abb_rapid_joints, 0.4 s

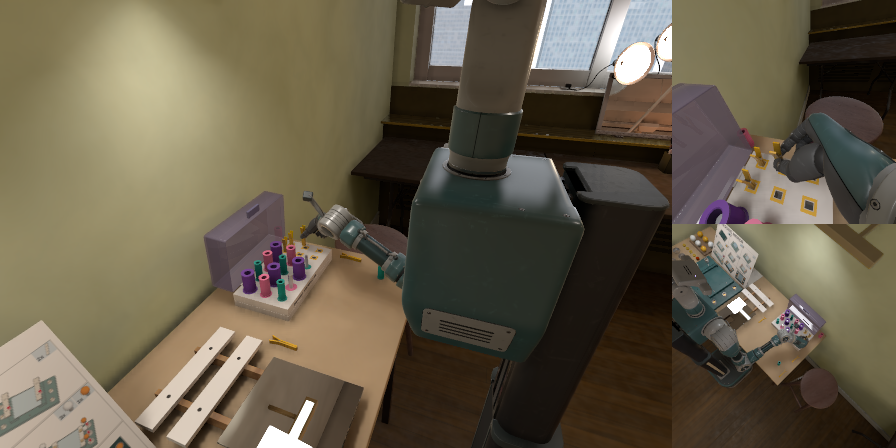R joints -3 12 18 112 -18 -65 94, 504 -425 97, 71 -2 -71, -2 -100 0, 0, tips 15 36 125, 16 55 126, 6 44 67, -10 41 59, -21 41 53. Torso joints 755. Base. Camera 66 455 687, 31 -81 -49, -94 -35 -1
MoveAbsJ [-3.0,11.7,18.5,111.6,-18.4,-65.2,94.4], vmax, fine, tool0;
g_MoveTo 0.0;
Set_thumb [14.7,36.3,124.9];
Set_index [16.0,55.5,126.0];
Set_middle [6.2,43.9,66.8];
Set_ring [-9.6,41.1,58.7];
Set_little [-21.4,40.6,53.1];
Set_torso [755.3];
Set_base [0.0,0.0,0.0];

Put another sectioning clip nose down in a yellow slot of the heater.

MoveAbsJ [-3.6,12.5,18.4,111.9,-17.3,-66.0,95.7], vmax, fine, tool0;
Set_thumb [16.6,43.3,121.9];
Set_index [17.0,49.0,123.9];
Set_middle [6.2,43.9,66.9];
Set_ring [-9.6,42.1,59.7];
Set_little [-21.4,40.6,54.1];
Set_base [-0.2,-0.1,0.0];
